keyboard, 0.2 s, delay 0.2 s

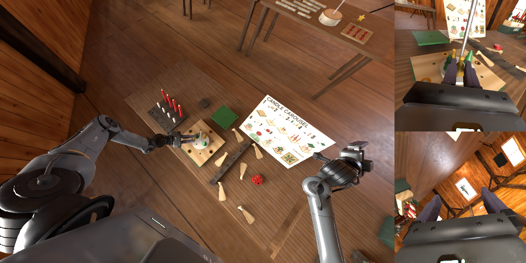R 651 520 98, 89 31 32, -15 -48 87, 94. L -35 825 269, 97 19 12, 12 -1 -99, 20. Base. Head 30 69. Camera 917, 0 93 36, 100 0 0

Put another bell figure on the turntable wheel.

L> d6 s1 e2 l1 x6
